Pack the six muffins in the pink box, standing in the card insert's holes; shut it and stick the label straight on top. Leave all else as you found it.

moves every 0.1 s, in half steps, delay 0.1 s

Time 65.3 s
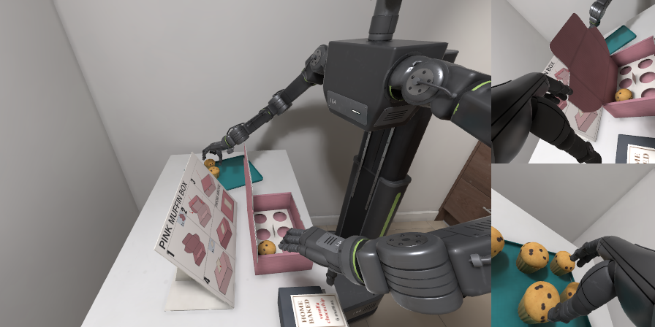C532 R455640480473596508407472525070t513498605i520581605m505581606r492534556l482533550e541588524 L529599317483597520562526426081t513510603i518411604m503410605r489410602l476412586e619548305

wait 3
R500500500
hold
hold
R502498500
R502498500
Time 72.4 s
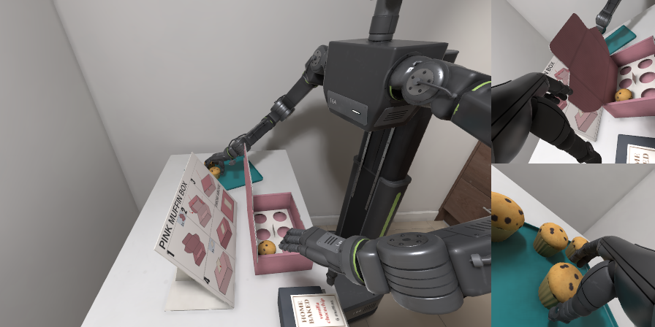C532 R456654479473596507407472525060t513503605i520576606m505575605r492534555l482532550e543593518 L529600317483597520562526426081t513510603i518411604m503410605r489410602l476412586e619548305

Rt500511500i500490500m500489500
Rt500501500i500502500m500499500
Rt500505500i500501500m500498500r500500499l501501499
Rt500507500i500500499r500500497l501500498
Rt500508500i500497500m500496500l501500498
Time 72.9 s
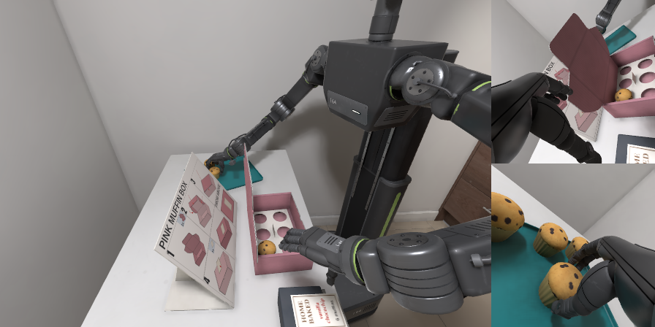C532 R456654479473596507407472525052t513507605i520572606m505571605r492534555l482533549e543593518 L529600317483597520562526426081t513510603i518411604m503410605r489410602l476412586e619548305

Ri500497500m500495499l500500498
Ri500496500m500494499r500500498l500500498
Rr500500498l500500498
Rt500507499r500500498
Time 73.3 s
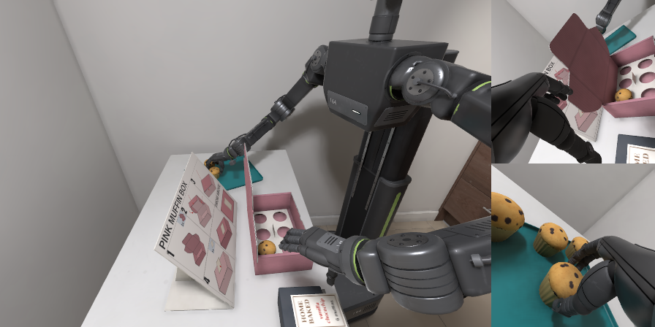C532 R456654479473596507407472525050t513508605i520571605m505570605r492534552l482533547e543593518 L529600317483597520562526426081t513510603i518411604m503410605r489410602l476412586e619548305

Rr500501498l500501498
hold
hold
hold
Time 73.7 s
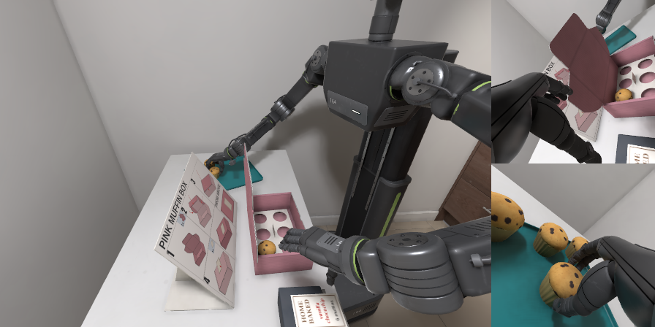C532 R456654479473596507407472525048t513509604i520570605m505570605r492534549l482534544e543593518 L529600317483597520562526426081t513510603i518411604m503410605r489410602l476412586e619548305

Rt500508500i500496500m500493499r500501499l500501499
R504500502
hold
hold
hold
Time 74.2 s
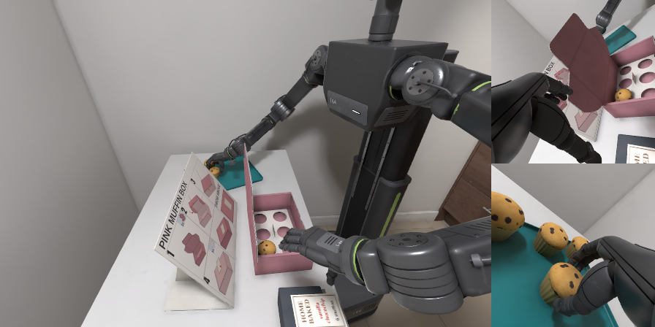C532 R456654479473596507407472525047t513510605i520569605m505568605r492535548l482535544e544593518 L529600317483597520562526426081t513510603i518411604m503410605r489410602l476412586e619548305

hold
hold
R502494502
R502470502e492486514
R502438502
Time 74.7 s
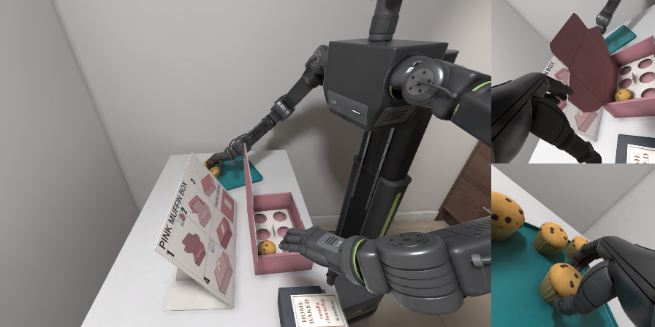C532 R456653479473596507407472525044t513511605i520568605m505567605r492535548l482535543e543593519 L529600317483597520562526426081t513510603i518411604m503410605r489410602l476412586e619548305

R502404500t500508499i499497500m500494499
R508386496t500507499i500496500m500496500
R531398481t500498500i500498500m500501501r500499504l500499504
R555424464
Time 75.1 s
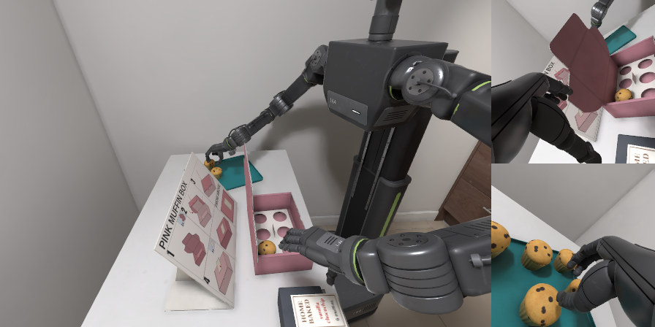C532 R458637478473596507407472525032t513519604i520564605m505562605r492535549l482534544e542588524 L529600317483597520562526426081t513510603i518411604m503410605r489410602l476412586e619548305

R553458466l500499503e506496510
R535480477r500500502e502498504
R514494492l500500501e498498502
Rr500500502
